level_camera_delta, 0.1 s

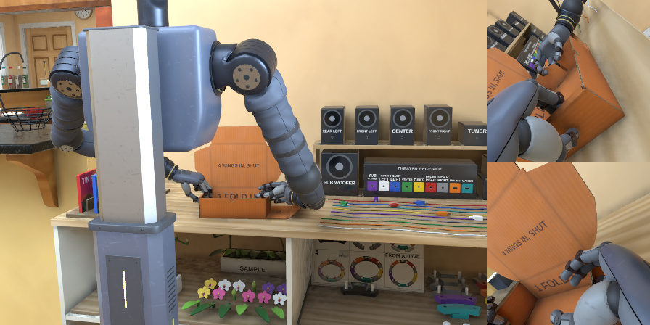R 49 408 1732, -95 20 26, 24 -12 96, 39, tips 15 20 124, 24 74 125, 6 73 125, -10 41 66, -22 39 59. L -158 437 1739, 33 93 17, -94 31 14, 4, tips 16 -44 120, 23 -62 125, 6 -63 126, -10 -42 58, -22 -41 53. Base. Camera 479, 0 17 99, 100 3 0

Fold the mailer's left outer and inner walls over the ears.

R496501498499500501503t491498498i500500500m498501500r501500500l500500499 L499501505500500500496t502485492i498513495m499515493r499500499l500500499 B500500500
